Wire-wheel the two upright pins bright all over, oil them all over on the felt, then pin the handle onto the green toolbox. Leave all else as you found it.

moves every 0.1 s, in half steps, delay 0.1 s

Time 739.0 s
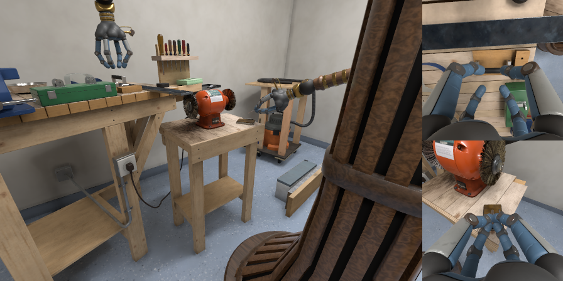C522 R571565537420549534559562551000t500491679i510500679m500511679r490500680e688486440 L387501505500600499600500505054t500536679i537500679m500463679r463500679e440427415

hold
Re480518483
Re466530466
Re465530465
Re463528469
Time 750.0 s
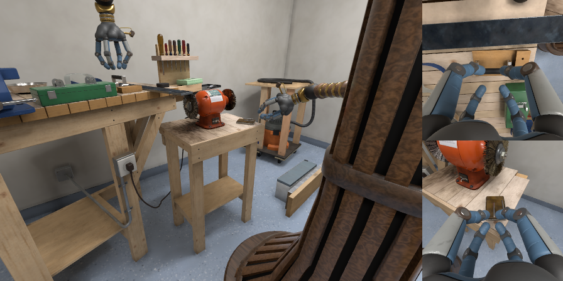C522 R575570531420549535560562551023t500479679i521500679m500521679r479500679e646507408 L387503505500600499600500505050t500534679i535500679m500464679r465500679e440427415

R406490465497508495500t500505500i495500500m500495500r506500500 L504546495t500497499i496500499m500503499r504500499
R398490463498508493500t500505500i495500500m500495500r506500500e502498491 L504542495t500500499i499500500m500502500r501500500
R396490462500508494500i495500500m500495500r506500500e494502498 L504532495t500501500
R395490460497508495500t500505500i494500500m500494500r506500500e480506499 L503518497
R401490463497508495500t500505500i494500499m500494499r506500499 L503506497t500498501i497500500m500502501r503500500
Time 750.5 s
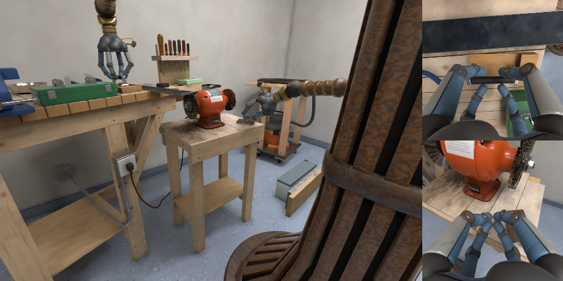C522 R548569522426554539567559544009t500486679i514500679m500514679r487500679e647506404 L387514505501600499600499504044t500532678i532500679m500468679r468500679e443431417

R421492472498506496500t500505500i494500499m500494499r507500499 Lt500496500i495500500m500504500r505500500
R446494480500504497500t500506500i493500499m500493499 Lt500495500i495500500m500505500r505500500
R468502491t500503498i495500498m500495498r506500497 Lt500495500i495500500m500506500r506500500
R480512504t500506497i491500496m500491496r509500495 Lt500495500i495500500m500505500r505500500
R477520515t500507496i490500495m500491495r511500495 Lt500499499i498500499m500501499r502500499
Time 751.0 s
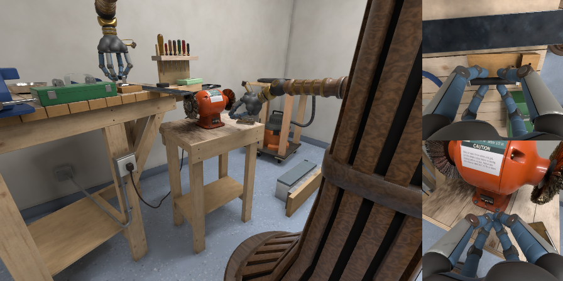C522 R531568517429557542571558541004t500489680i512500681m500512681r489500681e641508404 L387515505501600500600499504033t500526679i526500679m500473679r474500679e444431418

R470524519 Lt500497498i495500497m500505497r505500497
R468528520 Lt500494497i491500495m500509495r509500495
R466526518i492500496r509500495 Lt500494497m500509496
R467522517 Lm501508497
R472520511r509501495 Li493498497r507502497
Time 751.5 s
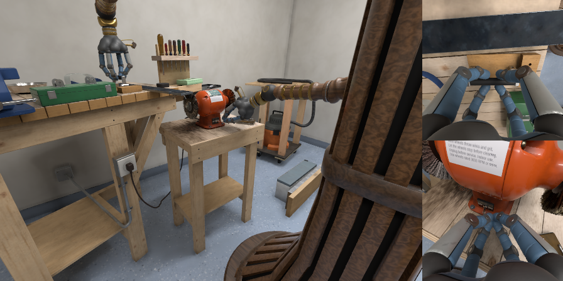C522 R522576522429557541570558541003t500489680i511500681m500512681r490500681e634510411 L387515505500600499600500504026t500523678i522501677m499478677r478498677e444431418

R480512502 Lt500496498r507503497
R484504494t500506496m501492495 L507492495t500495498i493497497m503506497
R485500490r508500495 L507476495
R486498486t500505497i492500495r508500495 L504458495i492497496r508504496
R486500486t500505497i491500494m501490494r510500494 L501444496
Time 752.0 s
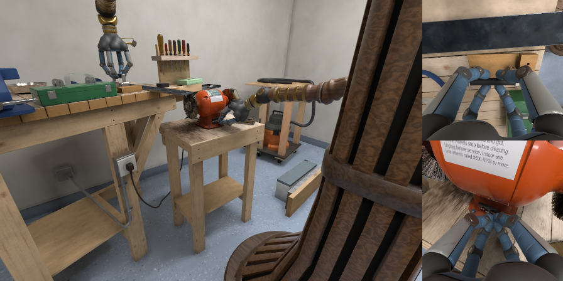C522 R516578522429557542571558541003t500490679i511501681m500512680r489501681e630511414 L388512505500600500600500504025t500523677i522501677m499478677r478498677e443431417

R492498491t500505498i493500496m501492496r508501496 L501436496
R501496490t500505497i491500495m501490495r510500495 L505422497
R510492488t500507495i487500492m501486492r514500492 L505414497
R531484479t500506496i489500494m501488493r512500493 L503424497i492496496m504506497r508505496
R550476475t500504498i493500497m501493496r507501496 L504444495
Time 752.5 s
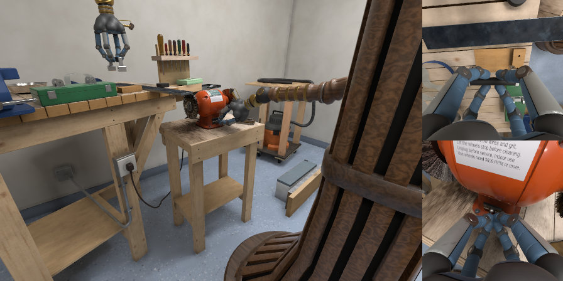C522 R517577520429557542571558541002t500490679i511501680m500512680r490501680e631511413 L387492505500600500600500504025t500523678i522501677m499478677r478499677e438426413

R548478478t500503498i494500497 L505470497
R533484486
R515492495r507501496 Li492495496r508506496
hold
R500498500r506501496
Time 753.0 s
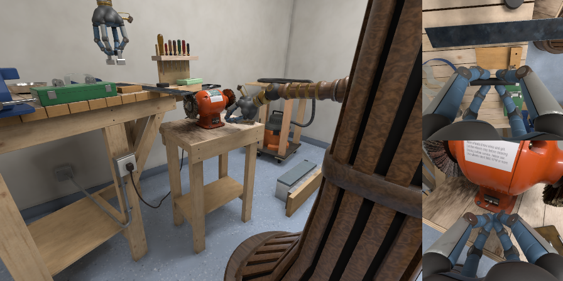C522 R525573516429557542571558541004t500489679i511501680m501512680r489501680e638509406 L387487505501600499600499504025t500523678i522501677m499478677r478499677e438423413

Ri494500496
R503498497m501493496 L504496495
Lt500494497m505506497r508507496
Rr506500497 L505496497
R503500500i494499497
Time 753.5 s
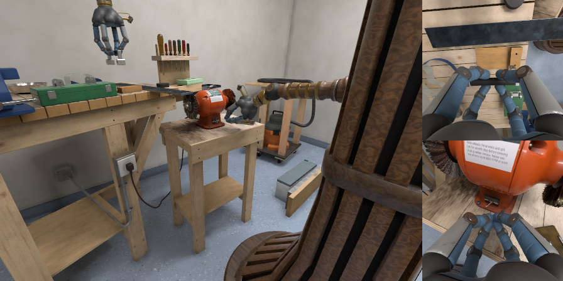C522 R525573515429557542571558541003t500489679i512501680m501512680r489501680e638509406 L387487505500600500600500504025t500523678i522501677m499478677r478499677e437423413

Rm500494497
hold
Rt500503498
Li492494496m506506497
hold
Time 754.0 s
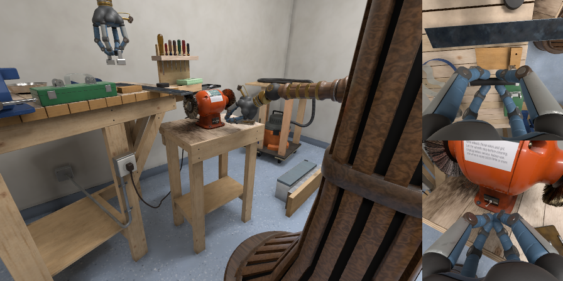C522 R526573516429557542571558541004t500489679i512500680m500512680r489501680e638509406 L387487505500600499600500504025t500523678i522501677m499478677r478499677e437423413

hold
hold
hold
hold
Rm501495497
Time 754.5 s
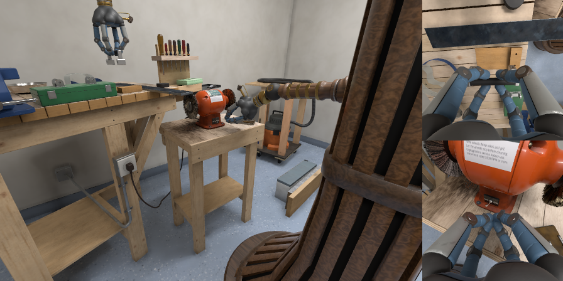C522 R526573516429557542571558541004t500489679i512500680m500512680r489501680e638509406 L387487505500600499600500504025t500523678i522501677m499478677r478499677e437423413

hold
Lm507506497
hold
Ri495500497r505500497
hold
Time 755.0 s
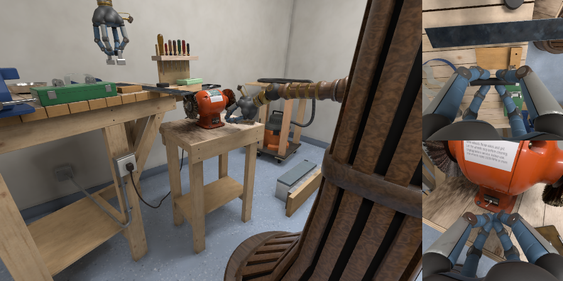C522 R526573516429557542571558541004t500489679i512500680m501512679r489501680e638509406 L387487505500600499600500504025t500523678i522501677m499478677r478499677e437423413

hold
Rt500503498m501495497
hold
Rt500498500i500500499m501500500r500501500
Rt500500499i498500500m501499500
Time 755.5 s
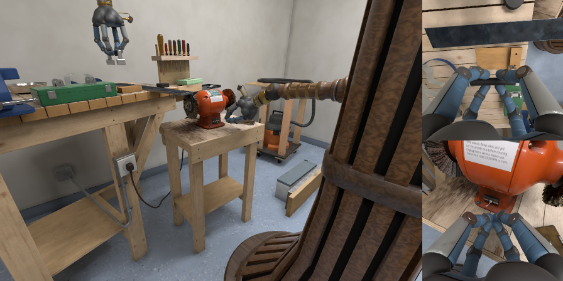C522 R526573516429557542571558541004t500489679i512500679m501512679r489501680e638509406 L387487505500600499600500504025t500523678i522501677m499478677r478499677e437423413

hold
Rm501497499r501501499
Rt500501500
Rt500501500r502501499
Rt500497499i498500497m501499497r500501498
